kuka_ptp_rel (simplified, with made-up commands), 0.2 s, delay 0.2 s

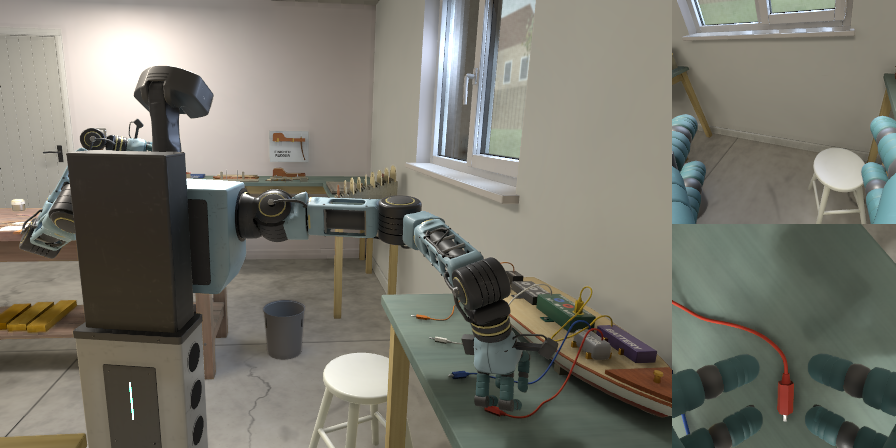R joints 139 87 49 76 -75 -82 44, -216 -691 34, 7 -31 -95, -86 47 -22, 26, tips 19 -21 109, 19 21 109, -19 21 109, -19 -21 109. L joints 41 49 6 122 -79 74 -104, 452 176 371, 50 -83 -23, -86 -49 -10, 112, tips 19 66 131, 19 -66 131, -19 -66 131, -19 66 131. Torso joints 607. Camera -893 -456 476, 97 9 -22, 9 -100 2

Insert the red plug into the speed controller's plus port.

R: PTP_REL {A1 -0.32, A2 1.95, A3 -0.01, A4 -6.78, A5 -5.58, A6 -0.66, A7 2.34}
R: GRIP(26.2)
